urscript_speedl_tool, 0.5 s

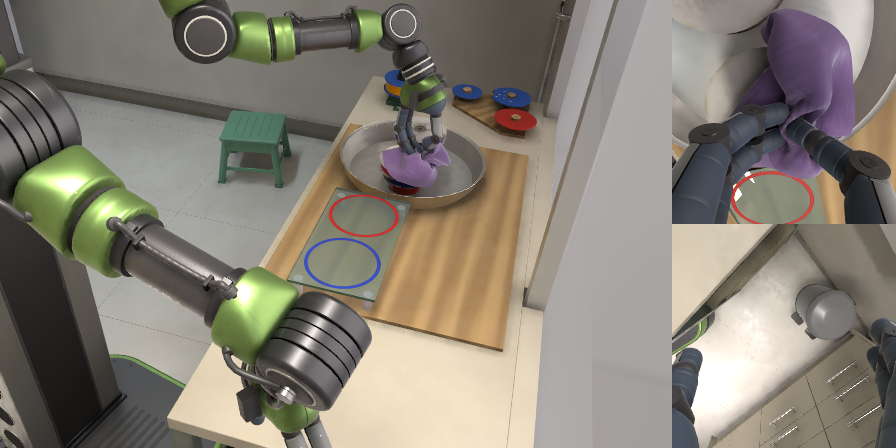R -26 644 405, 8 100 -5, 59 -9 -81, 126, tips 0 -75 146, 12 74 147, -12 74 147. L 182 667 1101, 0 100 0, 80 0 -60, 0, tips 0 10 145, 12 -5 147, -12 -6 147. Base. Camera 779, 2 62 79, 100 -4 0

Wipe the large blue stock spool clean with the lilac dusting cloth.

speedl(in_tool([0.001, 0.000, 0.000, 0.00, 0.00, 0.00]), a=5) # right
rq_move(0) # right
set_thumb([0.000, 0.000, 0.000]) # right
set_index([0.000, 0.000, 0.000]) # right
set_middle([0.000, 0.000, 0.000]) # right
speedl(in_tool([-0.009, -0.031, 0.000, 0.00, 0.00, 0.00]), a=5) # left
rq_move(255) # left
set_thumb([0.000, 0.000, 0.000]) # left
set_index([0.000, 0.000, 0.000]) # left
set_middle([0.000, 0.000, 0.000]) # left
set_base([0.000, 0.000, 0.000])
